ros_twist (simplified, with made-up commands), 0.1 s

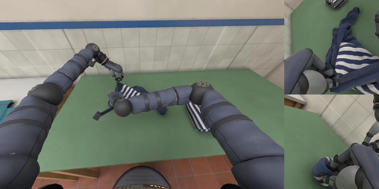R 490 169 68, 29 17 -94, 81 47 34, 0, tips 17 40 125, 23 56 127, 3 53 126, -12 47 122, -27 49 109. L 650 163 123, 0 -1 -100, 1 100 -1, 0, tips 15 -44 125, 22 -52 126, 4 -53 127, -12 -47 122, -27 -49 109. Head 0 46. Camera 131 0 521, 70 0 -72, 0 -100 0

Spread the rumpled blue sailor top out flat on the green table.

right_twist: {linear: {x: 0.016, y: -0.030, z: 0.079}, angular: {x: 0.00, y: -0.09, z: -0.10}}
right_gripper: {position: 0.000}
right_thumb: {thumb_x: 0.000, thumb_y: 0.000, thumb_z: 0.000}
right_index: {index_x: 0.000, index_y: 0.000, index_z: 0.000}
right_middle: {middle_x: 0.000, middle_y: 0.000, middle_z: 0.000}
right_ring: {ring_x: 0.000, ring_y: 0.000, ring_z: 0.000}
right_little: {little_x: 0.000, little_y: 0.000, little_z: 0.000}
left_twist: {linear: {x: 0.012, y: 0.009, z: 0.046}, angular: {x: -0.09, y: -0.08, z: 0.17}}
left_gripper: {position: 0.000}
left_thumb: {thumb_x: 0.000, thumb_y: 0.000, thumb_z: 0.000}
left_index: {index_x: 0.000, index_y: 0.000, index_z: 0.000}
left_middle: {middle_x: 0.000, middle_y: 0.000, middle_z: 0.000}
left_ring: {ring_x: 0.000, ring_y: 0.000, ring_z: 0.000}
left_little: {little_x: 0.000, little_y: 0.000, little_z: 0.000}
head: {pan: 0.00, tilt: 0.00}
